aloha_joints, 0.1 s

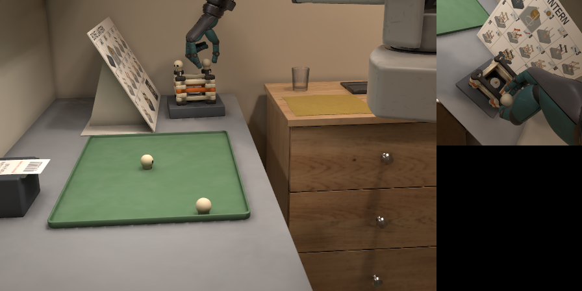R joints 34 88 244 23 -81 -75, 688 -359 141, -17 -15 -97, 76 61 -23, 34, tips 15 23 122, 24 72 123, 7 72 123, -9 31 78, -18 32 70. Torso joints 709. Base. Camera -7 1170 431, 38 -87 -31, -92 -39 -2
[0.598, 1.533, 0.244, 0.395, -1.410, -1.318, 0.36, 0.015, 0.023, 0.122, 0.024, 0.072, 0.123, 0.007, 0.072, 0.123, -0.009, 0.031, 0.078, -0.018, 0.032, 0.070, 0.709, 0.000, 0.000, 0.000]

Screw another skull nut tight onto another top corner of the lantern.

[0.591, 1.534, 0.279, 0.407, -1.626, -1.799, 0.36, 0.016, 0.023, 0.122, 0.024, 0.072, 0.123, 0.007, 0.072, 0.123, -0.009, 0.031, 0.078, -0.018, 0.033, 0.071, 0.709, 0.000, 0.000, 0.000]
